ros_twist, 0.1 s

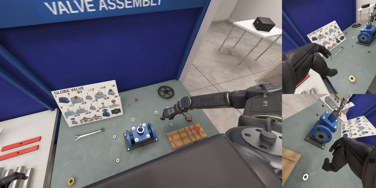R 346 -284 118, -1 -1 -100, 23 97 -1, 14, tips 14 21 91, 14 58 91, 5 37 62, -8 34 55, -18 33 50. L 224 444 260, 0 -40 -92, -93 34 -14, 47, tips 13 -10 104, 20 -69 105, 5 -69 105, -8 -34 55, -18 -33 50. Base. Head -18 53. Camera 121 -23 803, 57 -19 -80, -31 -95 0

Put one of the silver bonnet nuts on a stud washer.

right_twist: {linear: {x: -0.017, y: -0.137, z: -0.164}, angular: {x: 0.00, y: 0.00, z: 0.00}}
right_gripper: {position: 0.014}
right_thumb: {thumb_x: 0.000, thumb_y: 0.000, thumb_z: 0.000}
right_index: {index_x: 0.000, index_y: 0.000, index_z: 0.000}
right_middle: {middle_x: 0.000, middle_y: 0.000, middle_z: 0.000}
right_ring: {ring_x: 0.000, ring_y: 0.000, ring_z: 0.000}
right_little: {little_x: 0.000, little_y: 0.000, little_z: 0.000}
left_twist: {linear: {x: 0.000, y: 0.000, z: 0.000}, angular: {x: 0.00, y: 0.00, z: 0.00}}
left_gripper: {position: 0.046}
left_thumb: {thumb_x: 0.000, thumb_y: 0.000, thumb_z: 0.000}
left_index: {index_x: 0.000, index_y: 0.000, index_z: 0.000}
left_middle: {middle_x: 0.000, middle_y: 0.000, middle_z: 0.000}
left_ring: {ring_x: 0.000, ring_y: 0.000, ring_z: 0.000}
left_little: {little_x: 0.000, little_y: 0.000, little_z: 0.000}
cmd_vel: {linear: {x: 0.000, y: 0.000}, angular: {z: 0.00}}
head: {pan: 0.00, tilt: 0.00}
